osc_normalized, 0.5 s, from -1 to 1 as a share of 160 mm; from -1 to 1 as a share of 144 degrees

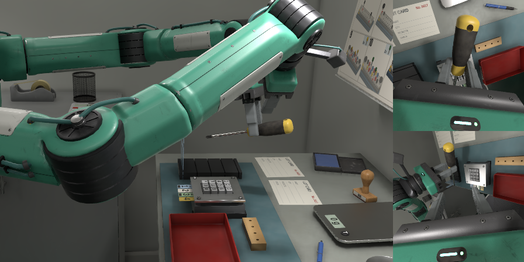R 710 -140 317, -1 71 -71, 0 -71 -71, 55. L 730 17 195, 14 -21 -97, -46 -88 12, 27. Base. Camera 485 -1105 559, 10 95 -31, 100 -9 3

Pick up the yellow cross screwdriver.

[0.027, 0.185, 0.002, 0.000, 0.000, 0.000, 0.01, -0.038, 0.058, 0.119, -0.103, -0.098, -0.254, 1.00, 0.000, 0.000, 0.000]
